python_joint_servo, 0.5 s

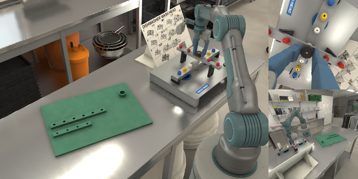R joints 22 53 57 0 70 39, 695 -265 175, 0 0 -100, 87 49 0, 37. Torso joints 278. Base. Camera -402 640 1041, 69 -32 -64, -42 -91 1
arm.servo_j([0.380, 0.919, 1.002, 0.003, 1.222, 0.676])
arm.gripper.move(0.037)
torso.move(0.278)
base.move(0.000, 0.000, 0.000)

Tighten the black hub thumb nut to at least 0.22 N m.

arm.servo_j([0.384, 0.928, 0.984, -0.001, 1.230, 0.936])
arm.gripper.move(0.000)
